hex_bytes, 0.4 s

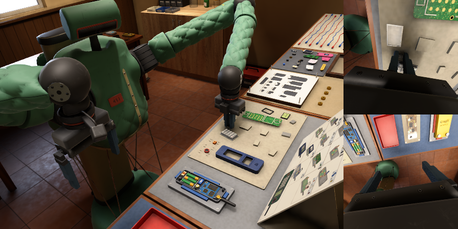R -214 400 435, 0 100 0, -57 0 -82, 110. L 168 643 876, 0 100 0, 71 0 -71, 14. Camera 659, -6 54 84, 99 11 0

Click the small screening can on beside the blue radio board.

8007FF8008008008000007A582C6E3804802873F7C
